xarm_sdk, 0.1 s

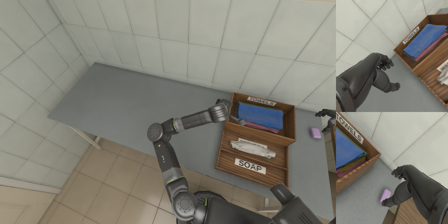R 697 -379 146, 3 1 -100, 98 20 3, 86, tips 15 -4 124, 21 98 125, 4 97 125, -13 98 122, -28 98 105. L 527 153 242, 14 0 -99, -97 21 -14, 57, tips 14 -11 125, 21 -83 125, 4 -83 126, -13 -83 122, -27 -85 109. Base. Camera 5 223 1010, 48 25 -84, 35 -93 -7
right.set_servo_cartesian([696.5, -379.3, 145.7, 178.0, -0.2, 101.8])
right.set_gripper_position(765)
right.move_thumb(14.5, -3.9, 124.3)
right.move_index(21.1, 97.6, 125.4)
right.move_middle(3.7, 97.4, 125.3)
right.move_ring(-12.8, 98.0, 122.0)
right.move_little(-28.0, 98.0, 105.5)
left.set_servo_cartesian([527.4, 153.4, 241.7, -171.9, 1.6, -101.7])
left.set_gripper_position(507)
left.move_thumb(14.5, -10.7, 124.7)
left.move_index(21.3, -82.9, 125.4)
left.move_middle(3.6, -83.0, 125.8)
left.move_ring(-12.9, -83.4, 121.6)
left.move_little(-27.4, -85.3, 109.4)
base.move(0.0, 0.0, 0.0)

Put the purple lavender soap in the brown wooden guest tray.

right.set_servo_cartesian([700.8, -395.4, 126.4, 178.0, -0.1, 102.3])
right.set_gripper_position(772)
right.move_thumb(14.6, -4.0, 124.4)
right.move_index(21.0, 97.4, 125.4)
right.move_middle(3.8, 97.8, 125.3)
right.move_ring(-12.8, 97.6, 121.9)
right.move_little(-27.9, 97.9, 105.5)
left.set_servo_cartesian([509.8, 171.3, 245.5, -171.6, 2.1, -103.8])
left.set_gripper_position(545)
left.move_thumb(15.5, -8.5, 124.7)
left.move_index(21.3, -85.3, 125.4)
left.move_middle(3.6, -86.2, 125.8)
left.move_ring(-12.9, -85.8, 121.6)
left.move_little(-27.4, -86.7, 109.4)
base.move(0.0, -0.1, 0.0)
